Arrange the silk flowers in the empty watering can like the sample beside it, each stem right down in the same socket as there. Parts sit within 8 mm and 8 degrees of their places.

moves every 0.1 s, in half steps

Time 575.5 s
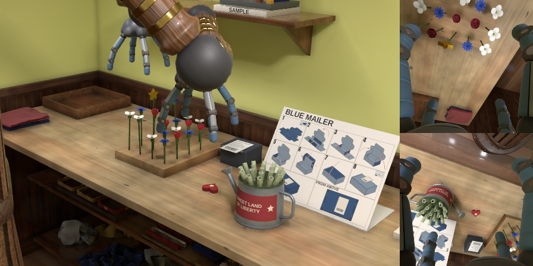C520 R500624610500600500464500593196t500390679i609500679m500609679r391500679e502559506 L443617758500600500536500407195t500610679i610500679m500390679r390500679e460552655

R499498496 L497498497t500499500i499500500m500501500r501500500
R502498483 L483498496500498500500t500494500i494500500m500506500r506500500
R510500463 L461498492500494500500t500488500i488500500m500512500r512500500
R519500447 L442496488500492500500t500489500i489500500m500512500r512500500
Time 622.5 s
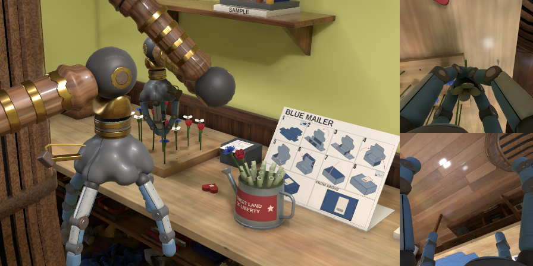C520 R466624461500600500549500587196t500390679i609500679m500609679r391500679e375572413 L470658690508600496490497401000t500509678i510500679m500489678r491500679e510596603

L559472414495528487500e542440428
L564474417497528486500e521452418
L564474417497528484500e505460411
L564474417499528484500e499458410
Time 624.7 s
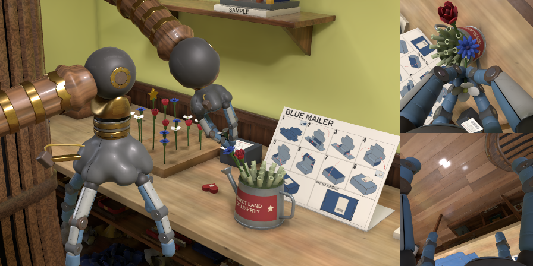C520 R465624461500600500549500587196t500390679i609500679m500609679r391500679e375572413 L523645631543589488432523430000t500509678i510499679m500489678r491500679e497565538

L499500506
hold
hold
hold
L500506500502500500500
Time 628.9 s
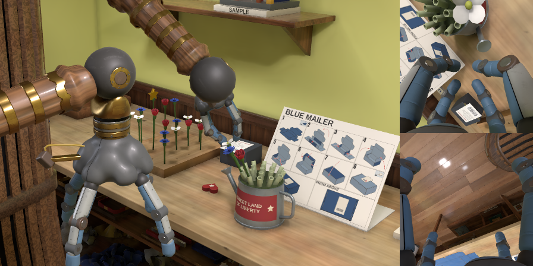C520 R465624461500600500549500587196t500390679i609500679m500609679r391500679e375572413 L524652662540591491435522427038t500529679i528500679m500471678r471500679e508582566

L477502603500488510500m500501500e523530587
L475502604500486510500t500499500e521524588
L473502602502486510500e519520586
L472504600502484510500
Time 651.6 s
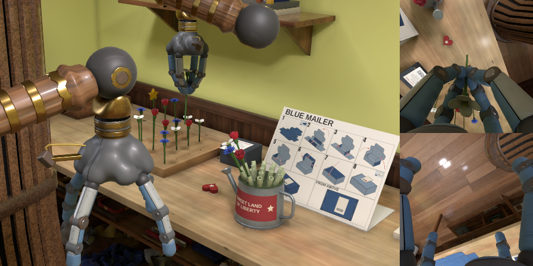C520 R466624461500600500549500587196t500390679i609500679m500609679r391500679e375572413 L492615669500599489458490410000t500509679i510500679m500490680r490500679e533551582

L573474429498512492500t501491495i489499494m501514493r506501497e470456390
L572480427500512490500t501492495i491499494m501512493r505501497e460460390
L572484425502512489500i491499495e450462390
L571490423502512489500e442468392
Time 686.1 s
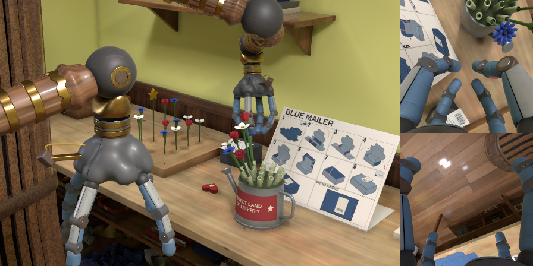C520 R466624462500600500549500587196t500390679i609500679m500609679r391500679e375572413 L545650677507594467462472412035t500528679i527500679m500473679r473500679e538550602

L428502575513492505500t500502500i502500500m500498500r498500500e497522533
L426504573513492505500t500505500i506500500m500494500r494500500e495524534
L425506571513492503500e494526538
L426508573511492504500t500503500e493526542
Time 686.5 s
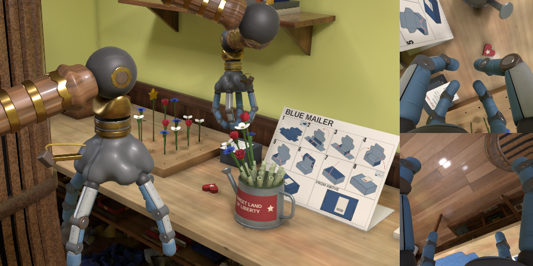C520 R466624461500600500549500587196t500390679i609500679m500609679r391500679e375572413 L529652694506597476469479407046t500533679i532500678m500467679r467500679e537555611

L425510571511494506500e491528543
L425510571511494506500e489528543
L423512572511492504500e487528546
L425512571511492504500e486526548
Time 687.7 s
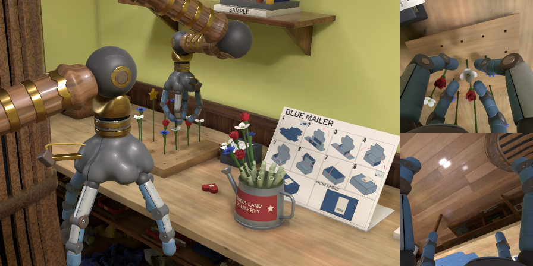C520 R466624462500600500549500587196t500390679i609500679m500609679r391500679e375572413 L483663740500600499484499401048t500533679i533500678m500466679r466500679e524572647

L473524524509496502500
L486514511
hold
hold
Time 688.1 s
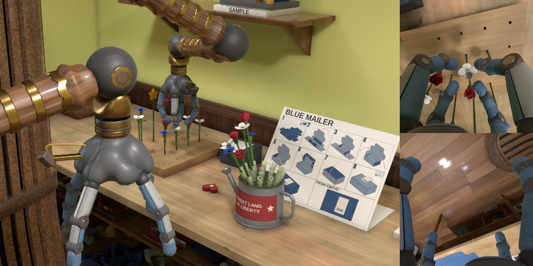C520 R466624461500600500549500587196t500390679i609500679m500609679r391500679e375572413 L480666743499600502485502401048t500533679i533500678m500466679r466500679e522575649

hold
L498512498
L498526498
L496538501
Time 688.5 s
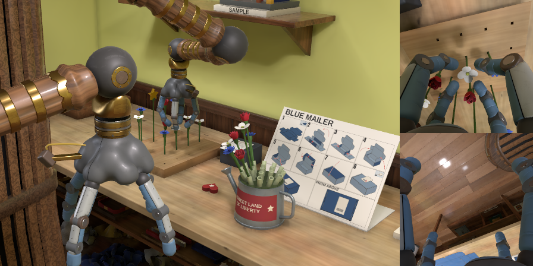C520 R466624462500600500549500587196t500390679i609500679m500609679r391500679e375572413 L481670743499600502485502401048t500533679i533500678m500466679r466500679e521576649

L497544503t500498500i498500500m500503500r502500500e488514503
L497548503t500496500i496500500m500505500r505500500e489514504
L497548503t500493500i494500500m500507500r507500500e486518503
L494540501t500489500i489500500m500511500r511500500e486518501
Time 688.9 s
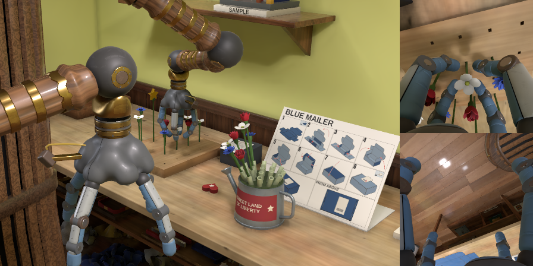C520 R466624462500600500549500587196t500390679i609500679m500609679r391500679e375572413 L480681743499600501485501401037t500528679i529500679m500472679r471500679e518580650

L497528503t500488500i489500500m500512500r512500500e490512500
L498516500t500490500i488500500m500511500r511500500
L496504499t500497499i496500498m500505498r505500498
Lt500499500i499500500m500503500r502500500
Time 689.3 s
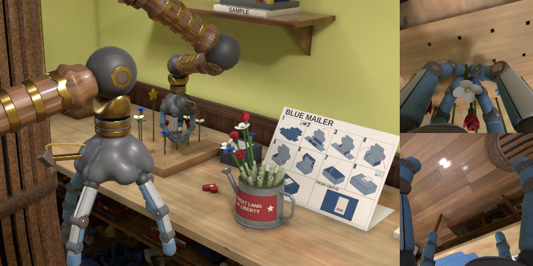C520 R466624462500600500549500587196t500390679i609500679m500609679r391500679e375572413 L480684744499600502485502401015t500517678i518500678m500483678r483500678e516582651

Lt500496500i496500500m500505500r505500500
Li497500501m500504501r503500501
Lt500495500i495500500m500506500r505500500
Lt500495500i495500500m500506500r506500500
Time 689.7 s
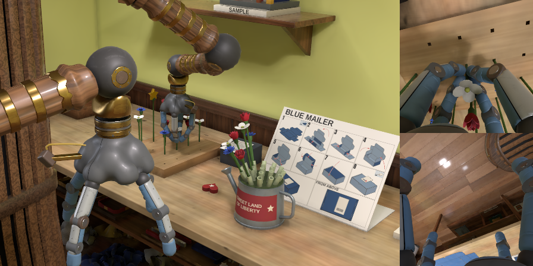C520 R466624462500600500549500587196t500390679i609500679m500609679r391500679e375572413 L480684744499600502485502401006t500513679i515500679m500487680r486500679e516582651

Lt500495500i495500500m500506499
Lt500495500i494500500m500506499r507500499
Lt500500499i493500499m500502499r502500499
Lt500498498i494500498m500504498r503500498
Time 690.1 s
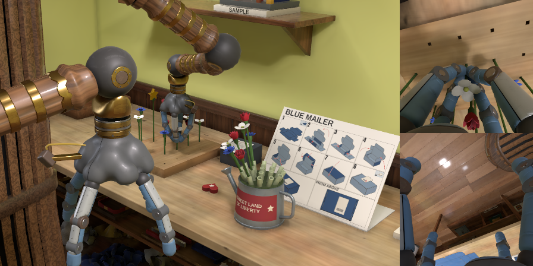C520 R466624462500600500549500587196t500390679i609500679m500609679r391500679e375572413 L480684744499600502485502401003t500511680i511500680m500489681r489500680e516582651

Lt500494497i493500495m500509495r508500496
Lt500491496i491500494m500513493r513500493
Li492500495m500512494r512500494
L498490498
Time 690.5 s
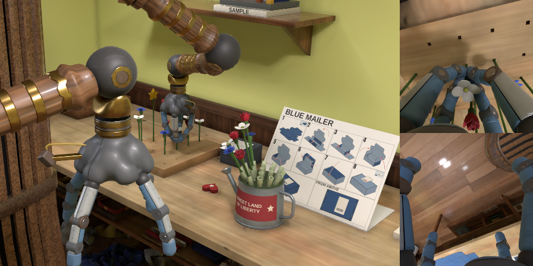C520 R466624462500600500549500587196t500390679i609500679m500609679r391500679e375572413 L480684744499600502485502401000t500510679i511500679m501490680r490500680e516582651

L498478498m499511493
L500466498
L498460498
L498456498e516480499
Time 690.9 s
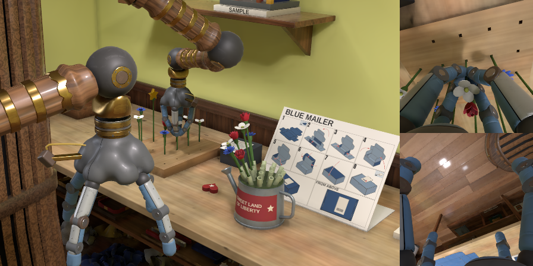C520 R466624462500600500549500587196t500390679i609500679m500609679r391500679e375572413 L480677743499600502485502401000t500510679i511500679m501490679r490500680e518580649

L498458498e516478501
L498474500
hold
hold
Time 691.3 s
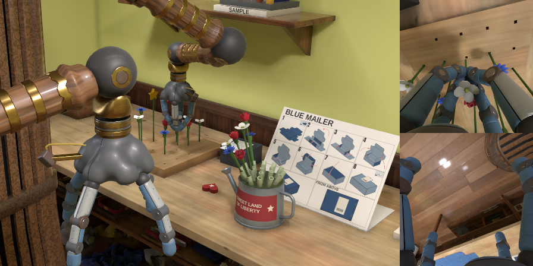C520 R466624462500600500549500587196t500390679i609500679m500609679r391500679e375572413 L480672743499600502485502401000t500510679i511500679m501490679r490500680e520577650

L508482488496504501500
L519466475494508499500
L536460457492510500500m498512494r511500493
L548462438490512500500t500492496i491500495m498513493r513500493e530478449
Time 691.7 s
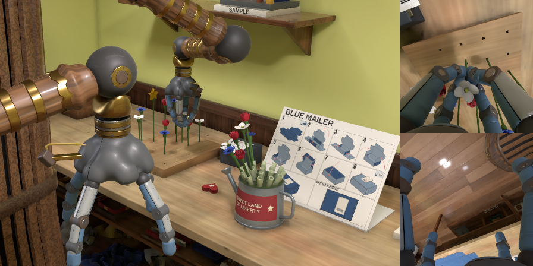C520 R466624462500600500549500587196t500390679i609500679m500609679r391500679e375572413 L486666736499600497479497402000t500509679i511500679m501490680r490500679e523575645

L558464428488512501500t500491495i490500494m498514492r514500492e532474440
L562466427488512501500i489500494m498515492e529474436
L564468427488514501500e527474437
L564468425488514501500t500491495e525472437
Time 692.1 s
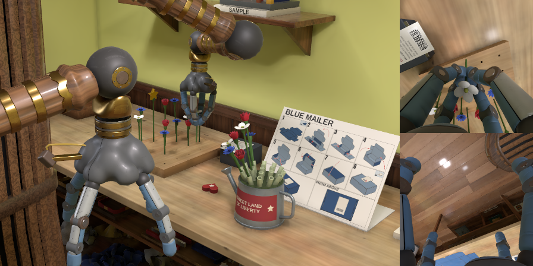C520 R466624462500600500549500587196t500390679i609500679m500609679r391500679e375572413 L501659720498599490469490405000t500509679i510500679m500490680r490500680e530569632

L564470425488512501500m498515491r514499491e521472438
L566472424485512499500e520472440
L566474424485514499500e516474441
L564472425487514499500e514472442
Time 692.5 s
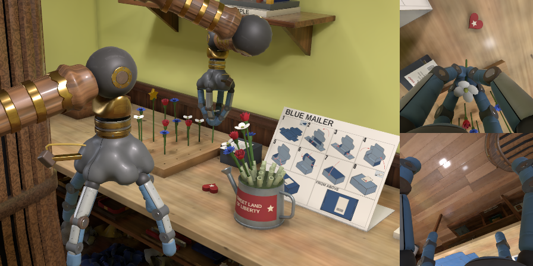C520 R466624462500600500549500587196t500390679i609500679m500609679r391500679e375572413 L515653703497598481460481410000t500509679i510500679m500490680r490500679e534563618

L564472425487514499500e512468444
L563474423487512497500e511470446
L565476423485512497500e509470449
L566476424485512499500e506472452
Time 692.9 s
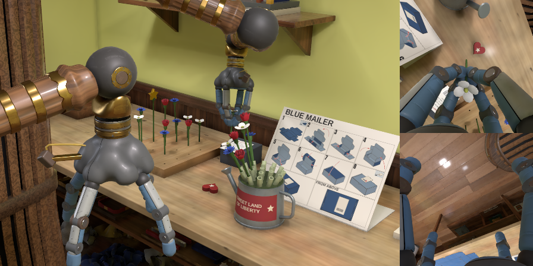C520 R466624461500600500549500587196t500390679i609500679m500609679r391500679e375572413 L530647685496596472451474417000t500509679i510500679m500490680r490500679e536557606

L564476425487514499500e504470452
L563478423487514497500i491500495m498514492r513499493e504468454
L563482421485512497500t500493496i494500496m498511493r511499494e503472458
L561486421485512497500e500476463
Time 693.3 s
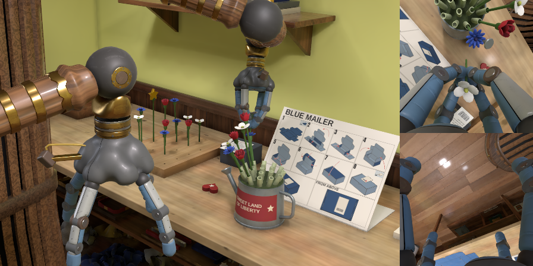C520 R466624461500600500549500587196t500390679i609500679m500609679r391500679e375572413 L544643668494593464443467425000t500509679i511500679m500490680r490500679e537551595

L555492423485512497500t500492496i493500496m498513493r512500493e499480467
L544500429484512499500t500493497i494500497m498512494r511500494e499486476
L529510445486510501500e497500488
L514516462488508501500t500493495i493500496m498513492r512500493e498504498
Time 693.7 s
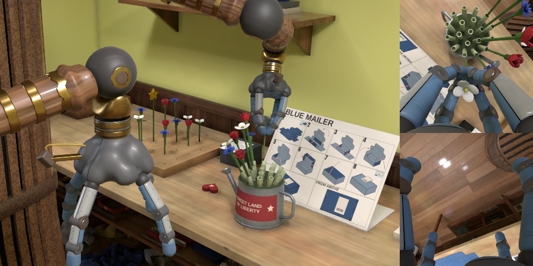C520 R466624461500600500549500587196t500390679i609500679m500609679r391500679e375572413 L553644653490589455437459434000t500509680i511500679m500490680r490500679e536548590

L504514483t500492495i491500496m498514492r513500493
L499504496498502498500t500493496i493500497m498512493r511500494
Lr511499494
hold
hold
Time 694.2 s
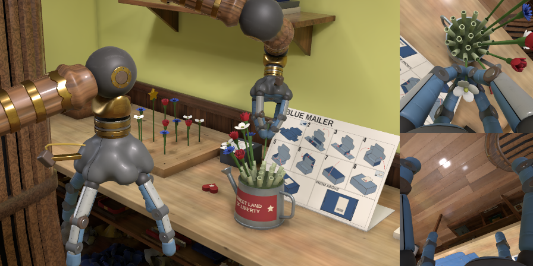C520 R466624461500600500549500587196t500390679i609500679m500609679r391500679e375572413 L554645652489588453436458436000t500510680i511500680m500490680r490500680e536548590

hold
L498498502502498498500
L498500502503498495500
L498502498
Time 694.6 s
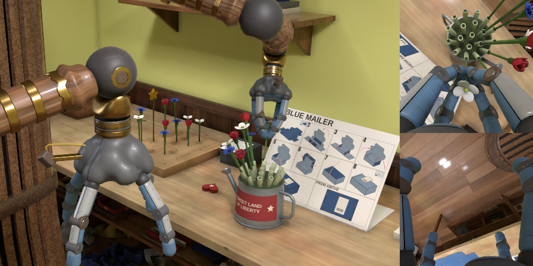C520 R466624461500600500549500587196t500390679i609500679m500609679r391500679e375572413 L554645652492589455435460435000t500510680i511500680m500490680r490500680e536548589

L497506495
L497510495
L497512495
L496514493
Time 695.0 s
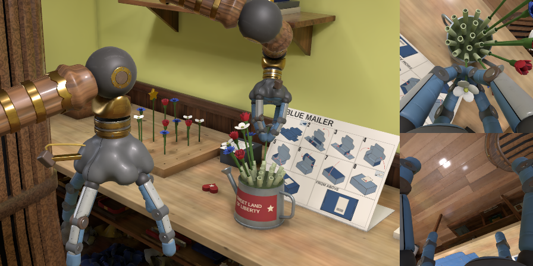C520 R466624461500600500549500587196t500390679i609500679m500609679r391500679e375572413 L554648651492589455435460435000t500510680i511500680m500490680r490500680e536550589

L496516491
L496518491
L496518493
L496516493
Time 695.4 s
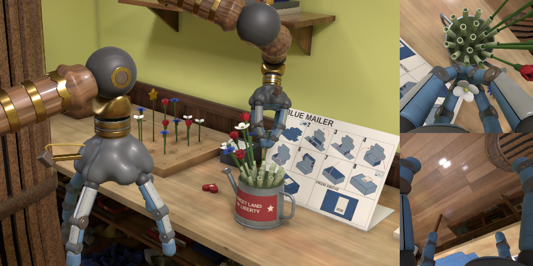C520 R466624461500600500549500587196t500390679i609500679m500609679r391500679e375572413 L553652649492589455435460435000t500510680i511500680m500490680r490500680e535552587

L496512493
L497506497
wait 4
Lt500496498i497500498m499506497r506500497
Lt500500499i499500500m500501500r501500500
Lt500501500i501500500m500499500r499500500
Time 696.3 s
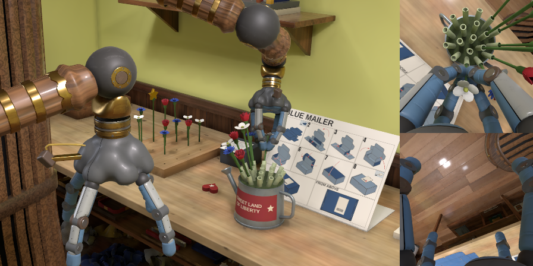C520 R466624461500600500549500587196t500390679i609500679m500609679r391500679e375572413 L553654648492589455435460435002t500511680i512500680m500489681r489500680e534553587

Lt500502500i502500500m500499500r499500500
Lt500502500i502500499m500498499r498500499
Lt500503499i503500499m500497499r497500499
Lt500507500i507500500m500492499r492500499
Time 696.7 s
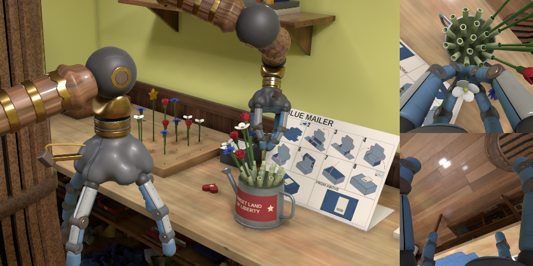C520 R466624461500600500549500587196t500390679i609500679m500609679r391500679e375572413 L553654648492589455435460435007t500514679i514500679m500487679r487500679e534553587

Lt500512500i512500500m500488500r488500500
Lt500514500i515500500m500485500r485500500
Li510500500
hold
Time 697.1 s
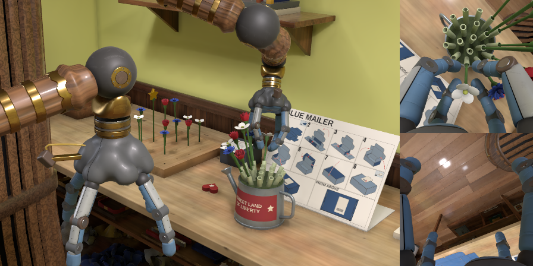C520 R466624461500600500549500587196t500390679i609500679m500609679r391500679e375572413 L553654648492589455435460435036t500528679i528500679m500472679r473500679e534553587

hold
hold
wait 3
L517500502e506492509
L537500502
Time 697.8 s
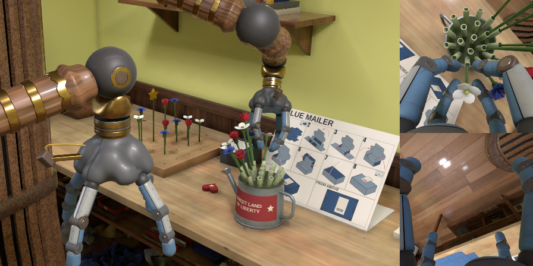C520 R466624461500600500549500587196t500390679i609500679m500609679r391500679e375572413 L555654648492589454435460435038t500529679i528500679m500471679r471500679e535552588

L548498504
L548496506
L544494507503498497500
L539490508507494496500
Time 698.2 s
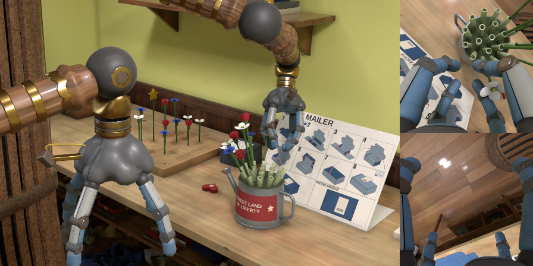C520 R466624461500600500549500587196t500390679i609500679m500609679r391500679e375572413 L566653649492589455436461434038t500529679i528500679m500471679r471500679e536551591

L527484511513490493500
L514474515519486492500e499478467
L502462528521482491500
L491454543523478491500m500501500r501500500
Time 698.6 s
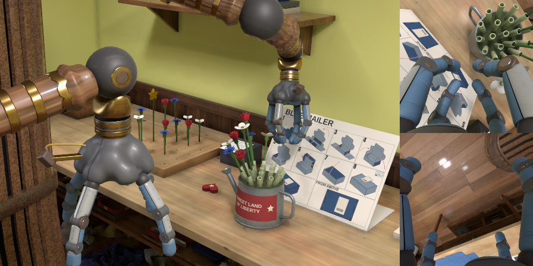C520 R466624461500600500549500587196t500390679i609500679m500609679r391500679e375572413 L570648653500594466441473424038t500529679i528500679m500471679r471500679e536547586

L471456564521474493500
L455464575520474496500e502490498
L442476584516476497500e505496513
L437488585512478499500e505508525
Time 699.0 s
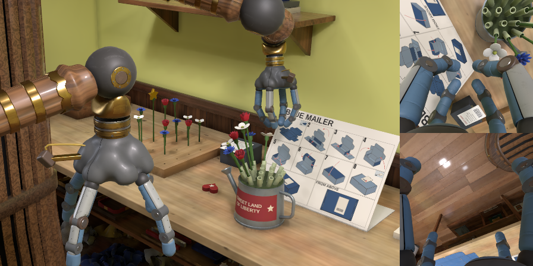C520 R465624461500600500549500587196t500390679i609500679m500609679r391500679e375572413 L562641670510598481457487411038t500529679i528500679m500472679r472500679e536544585

L432498584510478500500e506516536
L430502585510480500500t500499500i499500500e505518542
L428508583508480500500e504520546
L430512583508480500500e503522553
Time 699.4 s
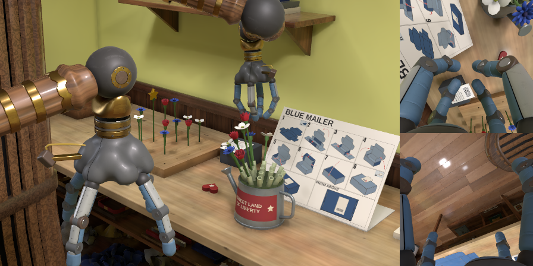C520 R466624461500600500549500587196t500390679i609500679m500609679r391500679e375572413 L547641689512599489472493404037t500528679i528500679m500472679r472500679e538548595

L429514581508482500500e502522555
L429514581506482501500e501522559
L427514581506482501500e499520564
L427516581506482501500
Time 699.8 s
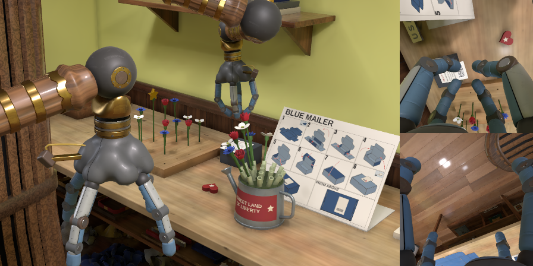C520 R466624461500600500549500587196t500390679i609500679m500609679r391500679e375572413 L532645707513599496485498401037t500528679i528500679m500472679r472500679e538552610

L429518581506482501500
L429518581506482501500e489522574
L429518581504482501500e489516572
L429520579504482501500e483520575
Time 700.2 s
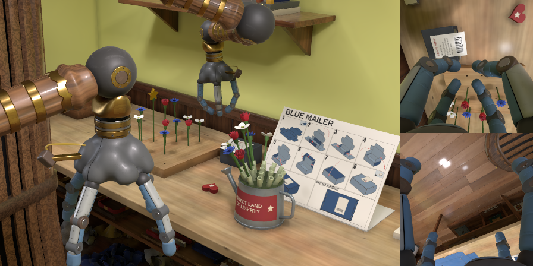C520 R466624462500600500549500587196t500390679i609500679m500609679r391500679e375572413 L517649725512599501499501400037t500528679i528500679m500472679r472500679e536557627

L429522579504484501500e480520576
L431520580504484501500e476518579
L431520580502484502500e472516580
L433524580501484504500e466516581
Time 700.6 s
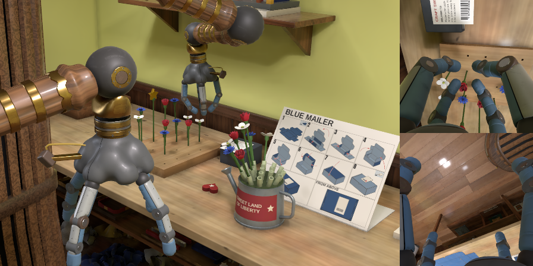C520 R466624462500600500549500587196t500390679i609500679m500609679r391500679e375572413 L502654743511599504512502401037t500528679i528500679m500472679r472500679e530561646

L441526576498484509500e462514582
L449526568494484511500
L467522546492488512500
L484518522492492510500
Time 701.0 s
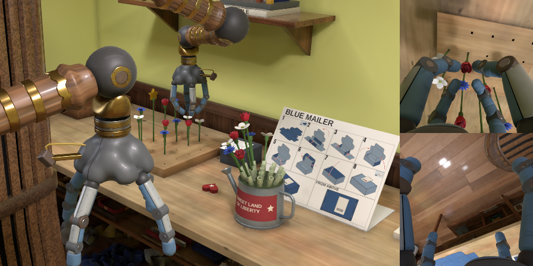C520 R466624462500600500549500587196t500390679i609500679m500609679r391500679e375572413 L491661757503600499522498403037t500528679i528500679m500472679r472500679e522564663

L495506507
L498500500500500502500
hold
L498498498
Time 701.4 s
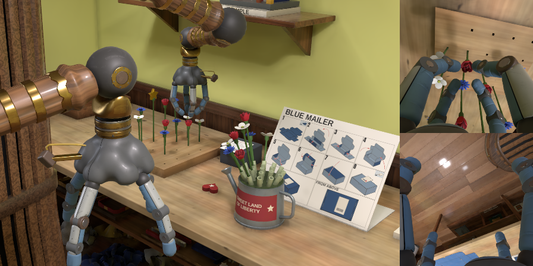C520 R466624461500600500549500587196t500390679i609500679m500609679r391500679e375572413 L491662758500600497524497403037t500528679i528500679m500472679r472500679e520565665

hold
hold
L496514499
L496530499
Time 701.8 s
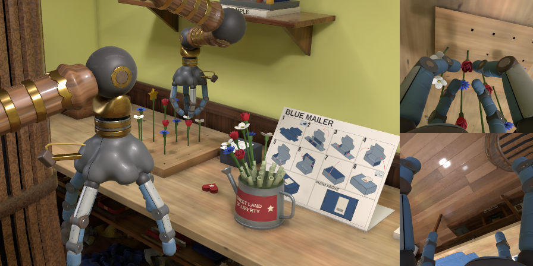C520 R466624462500600500549500587196t500390679i609500679m500609679r391500679e375572413 L491663759500600498524498403037t500528679i528500679m500472679r472500679e520565665

L495542497
L497550497t500497500i497500500m500504500r503500500e488520501
L499556496t500498499i497500499m500504499r503500499e488520501
L499554494t500494498i492500497m500508497r508500497e487524497
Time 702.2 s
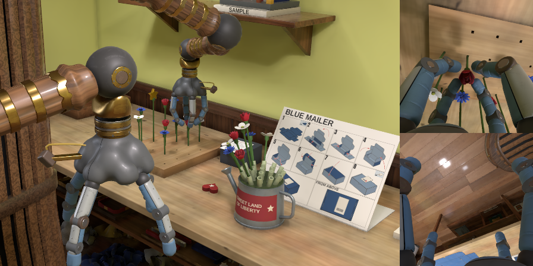C520 R466624462500600500549500587196t500390679i609500679m500609679r391500679e375572413 L491674758500600497524497403032t500526679i526500679m500474679r474500679e517570666

L496544493t500495500i496500500m500505500r504500500e489522494
L498532492t500491501i493500501r508500501e491516496
L497518497t500497501i498500501m500503501r502500501e495508497
Lt500495500i495500500m500505500r505500500
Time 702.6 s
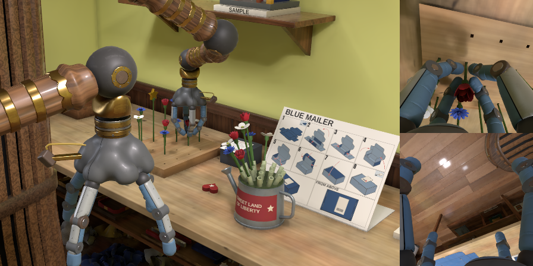C520 R466624462500600500549500587196t500390679i609500679m500609679r391500679e375572413 L490682757500600497524497403019t500518679i520500679m500479679r480500679e515574665

Lt500498499i498500499m500502499r502500499
Lt500495498i494500497m500505497r506500497
Lt500496500i496500500m500505500r504500500
Lm500503501
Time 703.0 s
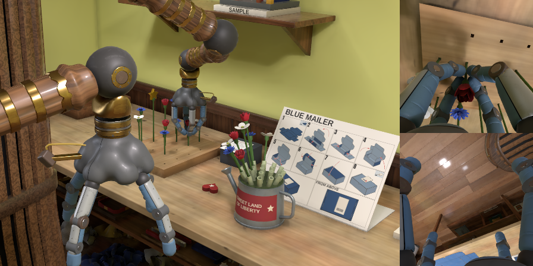C520 R466624462500600500549500587196t500390679i609500679m500609679r391500679e375572413 L491682757500600498524498403010t500514678i515500677m500484678r485500677e515574665

Lt500497501i498500501m500502501r502500501
L498498498t500496500i496500500m500505500r504500500
Lt500495500i495500500r505500500
Lt500495500i495500500m500505500r505500500
